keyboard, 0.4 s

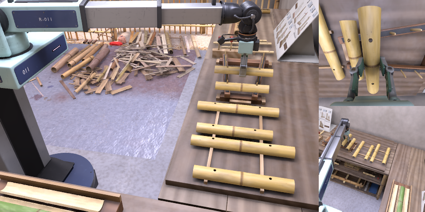R 298 554 1037, 0 100 0, 26 0 96, 41. Camera 670, -4 56 83, 100 6 0

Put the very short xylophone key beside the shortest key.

> f23 x10
